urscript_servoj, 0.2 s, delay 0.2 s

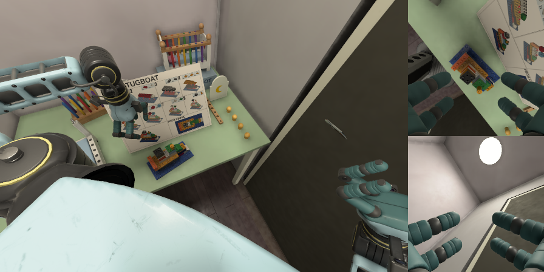R joints -29 10 7 137 -21 64 98, 297 -165 470, 16 50 85, -1 -86 51, 34, tips 19 -25 109, 19 25 109, -19 25 110, -19 -25 110. L joints 81 112 -84 142 -90 86 50, 273 375 235, 0 0 -100, 94 35 0, 58, tips 19 37 119, 19 -37 119, -19 -37 119, -19 37 119. Torso joints 732. Base. Head 29 57. Camera 112 34 660, 47 26 -84, 48 -88 0
servoj([-0.4994, 0.1667, 0.1135, 2.3917, -0.3747, 1.1114, 1.7026]) # right
rq_move(178) # right
set_thumb([0.019, -0.025, 0.109]) # right
set_index([0.019, 0.025, 0.109]) # right
set_middle([-0.019, 0.025, 0.110]) # right
set_ring([-0.019, -0.025, 0.110]) # right
servoj([1.4137, 1.9561, -1.4618, 2.4764, -1.5673, 1.5008, 0.8812]) # left
rq_move(123) # left
set_thumb([0.019, 0.037, 0.119]) # left
set_index([0.019, -0.037, 0.119]) # left
set_middle([-0.019, -0.037, 0.119]) # left
set_ring([-0.019, 0.037, 0.119]) # left
set_torso([0.732])
set_base([0.000, 0.000, 0.0000])
set_head([0.4995, 1.0003])

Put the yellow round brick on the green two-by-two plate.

halt
